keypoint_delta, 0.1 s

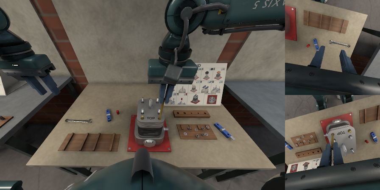R 69 210 221, -1 100 0, -100 -1 2, 7. L -333 212 263, 1 100 -1, -100 1 3, 40. Base. Head 0 41. Camera 528, 0 66 75, 100 0 0

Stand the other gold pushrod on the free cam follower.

R500504500493499500507499500 L500500500
